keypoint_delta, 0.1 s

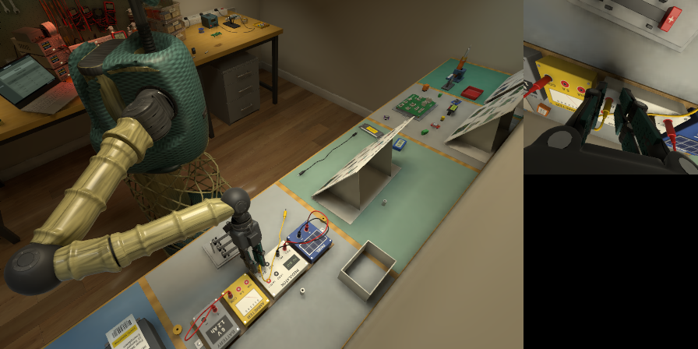R -51 829 389, 20 90 -37, 74 11 66, 24. Base. Camera 893, -3 73 68, 100 3 0

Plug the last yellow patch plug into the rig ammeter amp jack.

R499499500501499500501499500 B500500500
